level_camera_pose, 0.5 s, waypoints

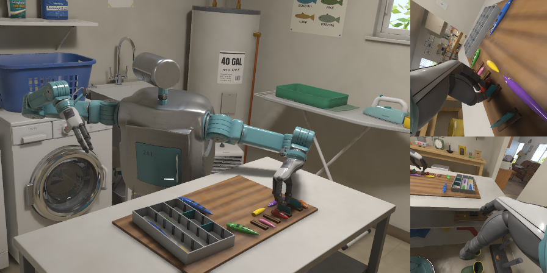R -379 523 1462, 45 88 13, 27 0 -96, 96, tips 15 -12 123, 21 106 124, 4 106 125. L 306 616 1286, 14 96 -23, 71 7 71, 13, tips 15 -33 124, 24 -60 125, 6 -60 125. Base. Camera 674, 2 31 95, 100 -7 0
R405631616545588513527500404096t500500500i500500500m500500500 L576654571514596477571507571013t500500500i500500500m500500500 B500500500

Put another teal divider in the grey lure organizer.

L576659571514596476571507570012
